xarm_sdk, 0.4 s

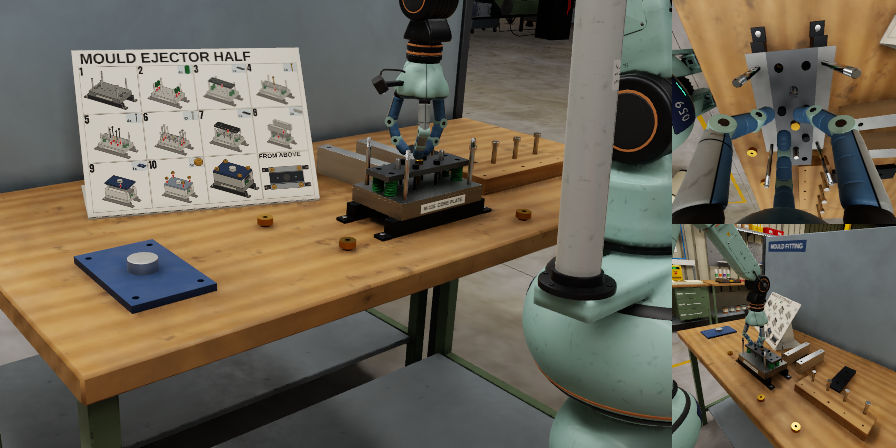R 388 31 1034, 0 1 -100, 82 -57 -1, 26, tips 0 -21 147, 18 10 147, -18 11 147. Base. Camera -540 973 1380, 72 -60 -35, -63 -78 4
arm.set_servo_cartesian([388.3, 31.0, 1034.4, -179.4, -0.6, 55.4])
arm.set_gripper_position(154)
arm.move_thumb(0.0, -21.0, 146.5)
arm.move_index(17.8, 10.4, 146.7)
arm.move_middle(-18.1, 10.5, 146.5)
base.move(0.0, 0.0, 0.0)

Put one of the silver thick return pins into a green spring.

arm.set_servo_cartesian([408.5, -25.2, 1079.0, -179.6, -0.1, 53.2])
arm.move_thumb(0.0, -21.6, 145.7)
arm.move_index(18.0, 10.5, 146.9)
arm.move_middle(-18.7, 10.7, 146.7)
base.move(0.0, 0.1, 0.0)
